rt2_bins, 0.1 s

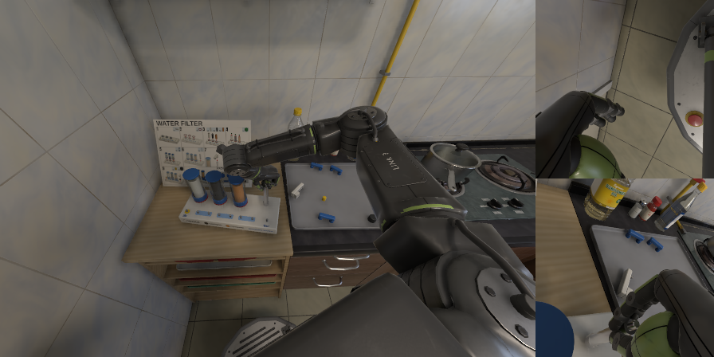R 499 -207 968, 0 -1 -100, 34 -94 1, 5, tips 17 37 123, 24 48 124, 5 65 127, -10 42 56, -22 42 51. L 28 257 495, -76 -24 -61, -39 -59 71, 96, tips 15 12 123, 21 -106 124, 4 -106 125, -13 -107 122, -28 -104 102. Base. Head -25 45. Camera 98 -34 1450, 64 -30 -71, -42 -91 0

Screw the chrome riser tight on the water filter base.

0 128 128 128 128 128 128 202 127 123 128 129 136 128 127 132 128 128 127 130 128 128 128 128 128 128 128 128 128 0 128 128 128 128 128 128 128 128 128 128 128 128 128 128 128 128 128 128 128 128
